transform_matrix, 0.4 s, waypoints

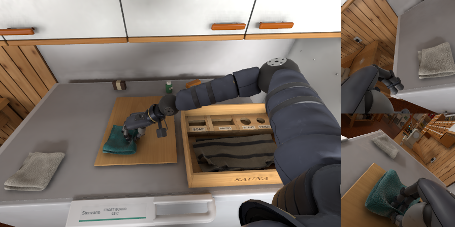R 516 -80 37, 12 21 -97, 43 87 24, 3, tips 17 40 123, 24 58 125, 5 59 125, -10 40 62, -21 40 56. L 424 388 176, 0 0 -100, -100 0 0, 36, tips 15 -22 124, 24 -73 126, 7 -72 125, -10 -40 66, -21 -40 59. Base. Head -27 45. Camera 112 -47 547, 64 -32 -70, -45 -89 -1
right matrix: -0.894 0.433 0.117 0.516 0.448 0.869 0.209 -0.080 -0.011 0.239 -0.971 0.037; gripper: 0.003; thumb: 0.017 0.040 0.123; index: 0.024 0.058 0.125; middle: 0.005 0.059 0.125; ring: -0.010 0.040 0.062; little: -0.021 0.040 0.056
left matrix: 0.000 -1.000 0.000 0.424 -1.000 0.000 0.003 0.388 -0.003 0.000 -1.000 0.176; gripper: 0.036; thumb: 0.015 -0.022 0.124; index: 0.024 -0.073 0.126; middle: 0.007 -0.072 0.125; ring: -0.010 -0.040 0.066; little: -0.021 -0.040 0.059
base: 0.000 0.000 0.000
head: -0.471 0.784

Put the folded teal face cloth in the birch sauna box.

right matrix: -0.893 0.436 0.109 0.514 0.449 0.869 0.206 -0.088 -0.005 0.233 -0.972 0.081; gripper: 0.000; thumb: 0.021 0.078 0.100; index: 0.020 0.035 0.115; middle: 0.005 0.035 0.113; ring: -0.010 0.041 0.058; little: -0.021 0.041 0.053
left matrix: 0.000 -1.000 -0.003 0.426 -1.000 0.000 0.004 0.386 -0.004 0.003 -1.000 0.176; index: 0.024 -0.072 0.126; little: -0.022 -0.040 0.059
head: -0.470 0.784
